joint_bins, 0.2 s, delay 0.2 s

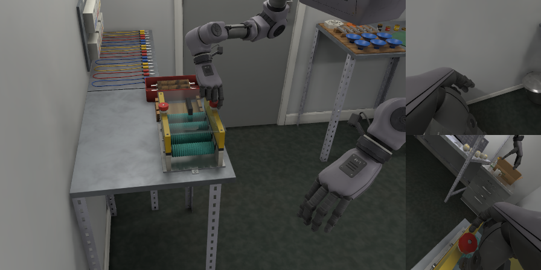R joints -22 25 125 58 -87 -68, 265 -246 176, -1 0 -100, 9 100 0, 31, tips 16 15 124, 23 78 126, 5 43 74, -11 40 66, -27 37 59. L joints -39 64 133 16 -50 52, 355 387 285, 0 0 -100, -100 0 0, 96, tips 15 12 123, 26 -105 124, 5 -106 125, -16 -106 122, -40 -102 103. Torso joints 717. Base. Camera 840 729 836, -39 -71 -58, -88 47 2

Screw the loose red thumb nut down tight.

128 127 128 127 128 127 82 128 128 128 128 128 128 128 128 128 128 128 128 128 128 128 128 128 128 128 128 128 255 128 128 128 128 128 128 128 128 128 128 128 128 128 128 128 128 128 128 128
